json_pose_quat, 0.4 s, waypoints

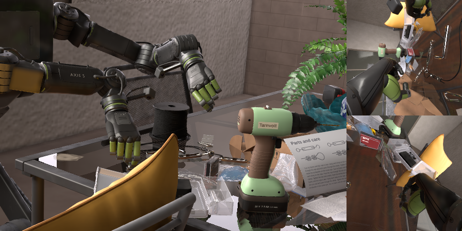R 550 -26 7, 5 -2 -100, 87 -48 6, 0, tips 17 37 106, 20 54 108, 6 45 63, -10 43 56, -22 42 51. L 610 249 119, 56 24 -80, -46 88 -6, 13, tips 17 -27 106, 17 -67 107, 7 -43 74, -10 -40 66, -21 -40 59. Camera 1435 -1062 481, -57 78 -24, 80 60 7
{"right": {"position": [0.550, -0.026, 0.007], "rotation": [0.023, 0.861, 0.508, 0.016], "gripper": 0.000, "thumb": [0.017, 0.037, 0.106], "index": [0.020, 0.054, 0.108], "middle": [0.006, 0.045, 0.063], "ring": [-0.010, 0.043, 0.056], "little": [-0.022, 0.042, 0.051]}, "left": {"position": [0.610, 0.249, 0.119], "rotation": [0.316, -0.236, 0.918, 0.049], "gripper": 0.013, "thumb": [0.017, -0.027, 0.106], "index": [0.017, -0.067, 0.107], "middle": [0.007, -0.043, 0.074], "ring": [-0.010, -0.040, 0.066], "little": [-0.021, -0.040, 0.059]}}

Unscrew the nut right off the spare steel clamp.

{"right": {"position": [0.551, -0.025, 0.004], "rotation": [0.021, 0.801, 0.598, 0.017], "thumb": [0.018, 0.042, 0.103], "index": [0.020, 0.049, 0.105], "little": [-0.021, 0.041, 0.052]}, "left": {"position": [0.610, 0.250, 0.119], "rotation": [0.315, -0.237, 0.918, 0.049], "gripper": 0.014, "index": [0.017, -0.068, 0.108], "middle": [0.007, -0.044, 0.073], "ring": [-0.010, -0.041, 0.065], "little": [-0.022, -0.040, 0.058]}}
